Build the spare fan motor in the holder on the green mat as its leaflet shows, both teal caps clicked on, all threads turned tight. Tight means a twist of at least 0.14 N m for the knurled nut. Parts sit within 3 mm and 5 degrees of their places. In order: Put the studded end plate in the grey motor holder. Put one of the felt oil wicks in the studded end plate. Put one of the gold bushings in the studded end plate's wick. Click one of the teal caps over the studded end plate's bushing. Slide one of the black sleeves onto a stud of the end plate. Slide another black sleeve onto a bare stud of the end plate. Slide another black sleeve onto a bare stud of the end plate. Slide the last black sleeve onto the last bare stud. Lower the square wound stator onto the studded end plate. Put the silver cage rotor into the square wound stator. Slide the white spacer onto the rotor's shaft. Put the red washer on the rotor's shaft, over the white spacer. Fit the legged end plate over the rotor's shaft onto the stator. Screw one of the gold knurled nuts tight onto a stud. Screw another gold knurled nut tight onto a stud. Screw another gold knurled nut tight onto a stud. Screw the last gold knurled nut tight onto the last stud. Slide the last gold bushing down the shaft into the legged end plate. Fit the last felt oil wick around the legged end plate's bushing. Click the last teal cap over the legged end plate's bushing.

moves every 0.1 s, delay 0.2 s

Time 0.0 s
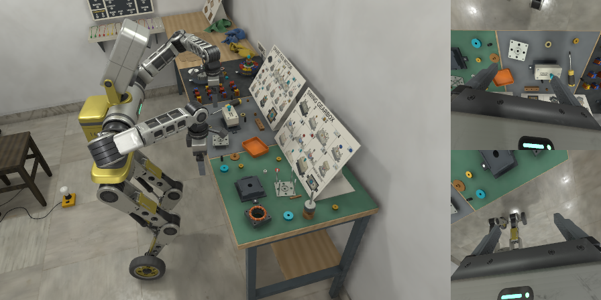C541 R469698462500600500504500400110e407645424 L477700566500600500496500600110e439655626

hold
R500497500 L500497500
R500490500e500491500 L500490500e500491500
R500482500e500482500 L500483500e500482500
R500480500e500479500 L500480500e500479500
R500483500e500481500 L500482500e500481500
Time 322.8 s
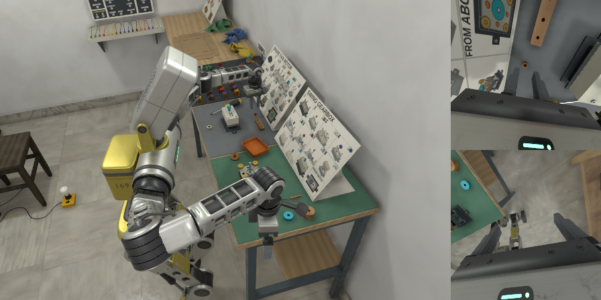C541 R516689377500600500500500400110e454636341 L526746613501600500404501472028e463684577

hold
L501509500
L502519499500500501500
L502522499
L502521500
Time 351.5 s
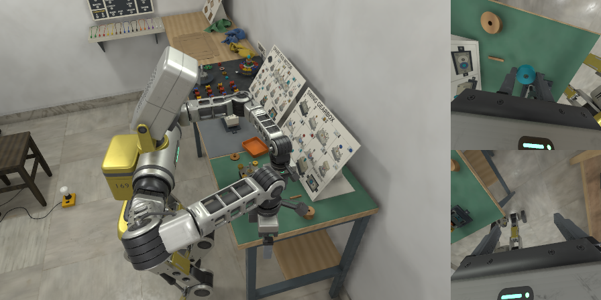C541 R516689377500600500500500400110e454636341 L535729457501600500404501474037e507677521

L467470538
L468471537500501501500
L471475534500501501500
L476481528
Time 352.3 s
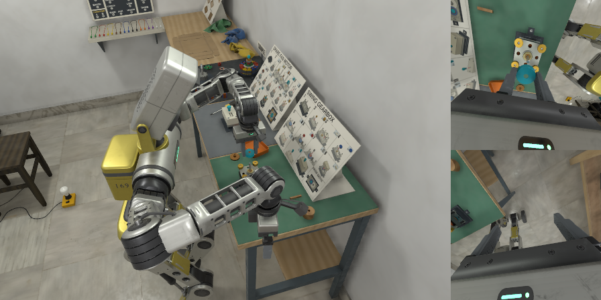C541 R516689377500600500500500400110e454636341 L511710483501600500403501477037e494668551

L500501500
hold
hold
hold
hold
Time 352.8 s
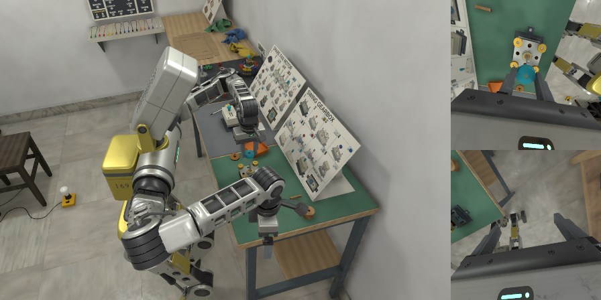C541 R516689377500600500500500400110e454636341 L511711483500600500403500477037e493668552

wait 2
L500504498
L501509496
L501511495
L501511495
L500511495
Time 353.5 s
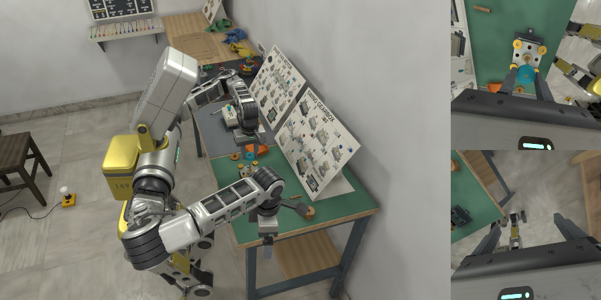C541 R516689377500600500500500400110e454636341 L512713482500600500403500477037e494669551

L500510495
L501509496
L501508498
L500506499
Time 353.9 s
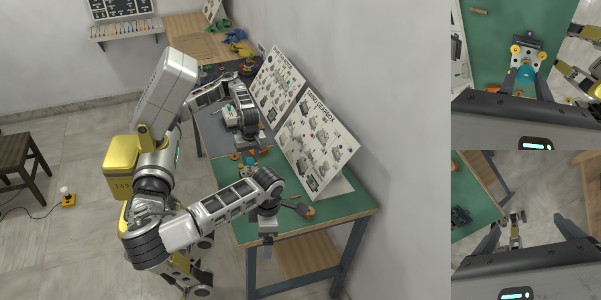C541 R516689377500600500500500400110e454636341 L512718480500600500403500477037e495671550

L500505500
hold
hold
hold
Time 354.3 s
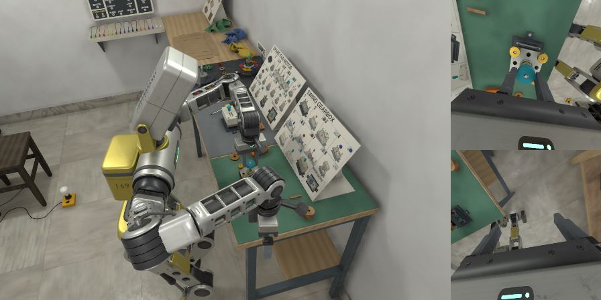C541 R516689377500600500500500400110e454636341 L512721479500600500403500477037e496673549

L500507500
L500515500
L500516500
L500514500
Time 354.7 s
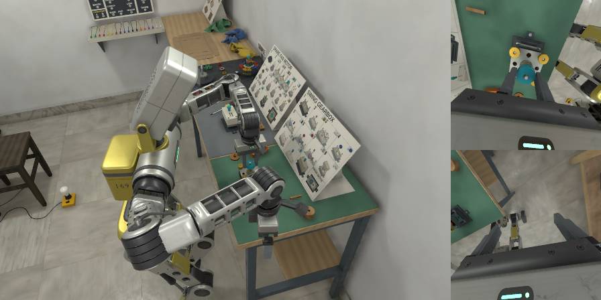C541 R516689377500600500500500400110e454636341 L512723479500600500403500477037e496673549

L500511500
L500507500
L500505500
L500505500
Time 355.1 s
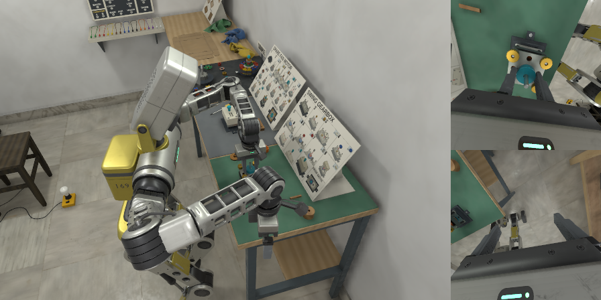C541 R516689377500600500500500400110e454636341 L512729479500600500403500477037e496677550

hold
hold
hold
L500502500
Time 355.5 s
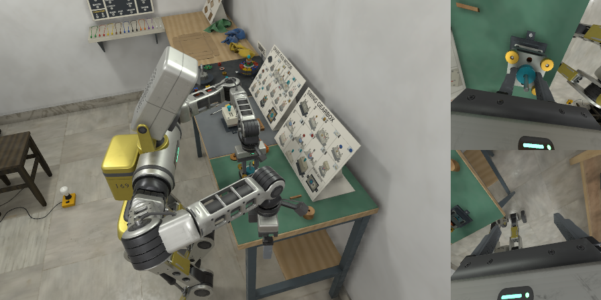C541 R516689377500600500500500400110e454636341 L512730479500600500403500477037e496678550

L500503500
L500504500
L500506500
L500507500
L500508500
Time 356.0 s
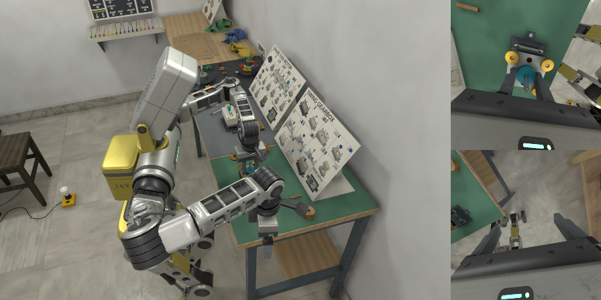C541 R516689377500600500500500400110e454636341 L512730479501600500403501477037e496678550

L500508500
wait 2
L500505500
L500502500
L500499500
L500497500
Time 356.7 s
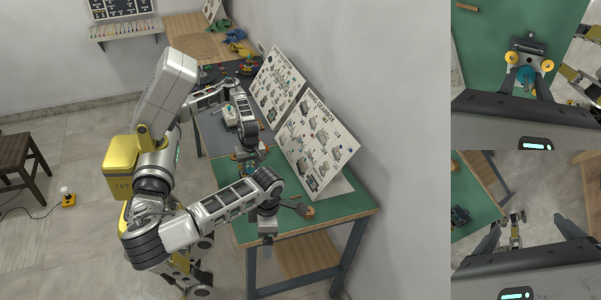C541 R516689377500600500500500400110e454636341 L512731479501600500403500477037e496678550

hold
hold
hold
L500498499
L500499499
hold
hold
L500500500
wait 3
L500500500500500500510
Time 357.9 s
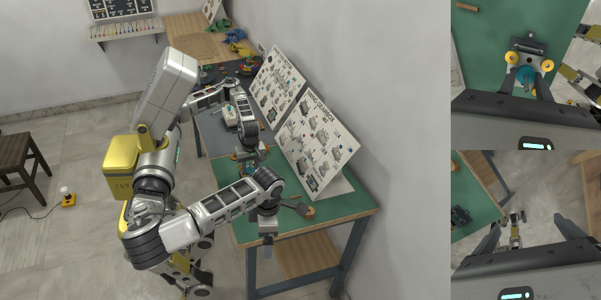C541 R516689377500600500500500400110e454636341 L512731479500600500403500477037e496678550

L500500500500500500507
hold
hold
hold
hold
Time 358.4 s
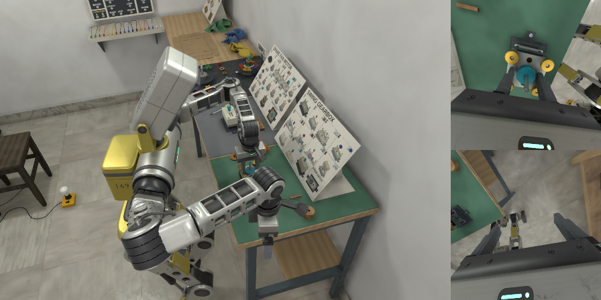C541 R516689377500600500500500400110e454636341 L512731479501600500403500477044e496678550

L500490500
L500477500
L500464499
L500454499
L500450500
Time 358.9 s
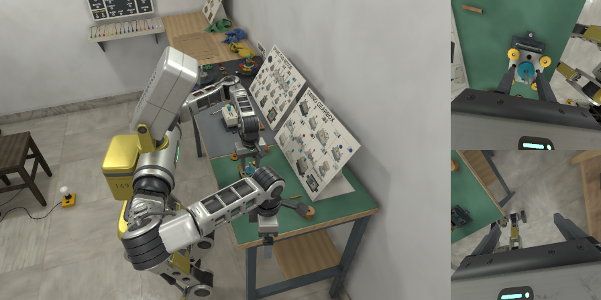C541 R516689377500600500500500400110e454636341 L512724480500600500403500477044e496676550

L500452500
L500463500e496473496
L500475500e494475499
L500487500e497488499
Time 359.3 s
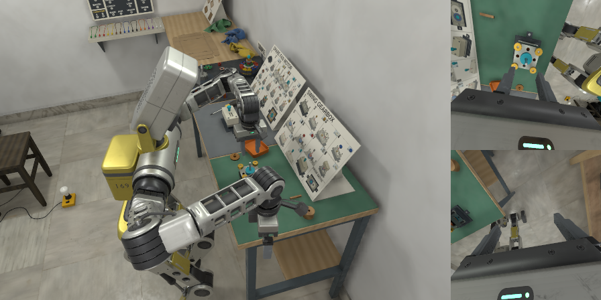C541 R516689377500600500500500400110e454636341 L512703479501600500403501477044e496666548

Le499496499
hold
hold
hold
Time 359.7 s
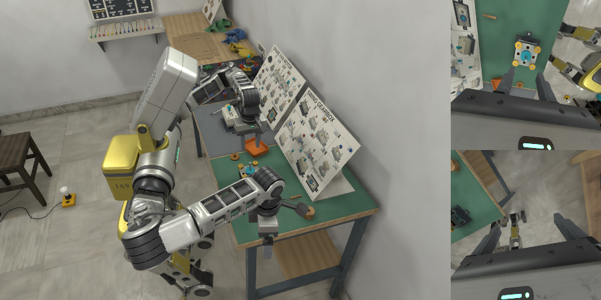C541 R516689377500600500500500400110e454636341 L512698479500600500403500477044e494659547

hold
hold
hold
hold
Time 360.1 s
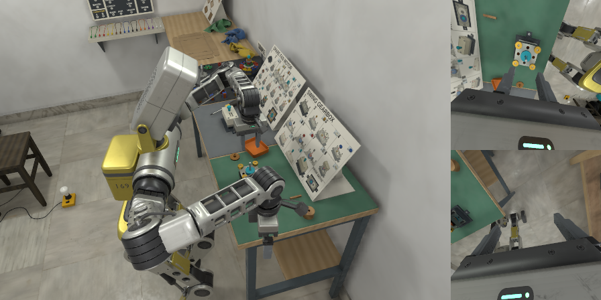C541 R516689377500600500500500400110e454636341 L512698479500600500403500477044e494659547

hold
hold
hold
hold
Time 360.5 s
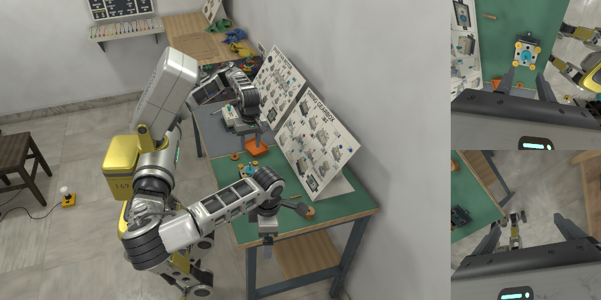C541 R516689377500600500500500400110e454636341 L512698479500600500403500477044e494659547

done
